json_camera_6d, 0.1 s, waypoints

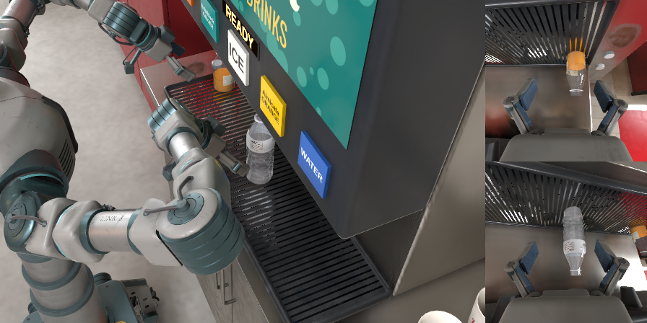R -26 -12 1200, 47 28 84, -61 -59 54, 96. L -142 -248 1454, 63 36 69, -30 -71 64, 96. Base. Camera 1053, 0 -67 -74
{"right": {"position": [-0.026, -0.012, 1.200], "rotation": [-0.640, 0.761, 0.107, -0.606, -0.585, 0.539], "gripper": 0.096}, "left": {"position": [-0.142, -0.248, 1.454], "rotation": [-0.718, 0.611, 0.334, -0.304, -0.706, 0.640], "gripper": 0.096}, "base": [0.000, 0.000, 0.000]}

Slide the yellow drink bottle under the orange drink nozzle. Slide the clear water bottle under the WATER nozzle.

{"right": {"position": [-0.029, -0.023, 1.228], "rotation": [-0.593, 0.788, 0.165, -0.620, -0.578, 0.531], "gripper": 0.096}, "left": {"position": [-0.139, -0.260, 1.488], "rotation": [-0.676, 0.629, 0.384, -0.295, -0.708, 0.641], "gripper": 0.096}, "base": [0.000, 0.000, 0.000]}
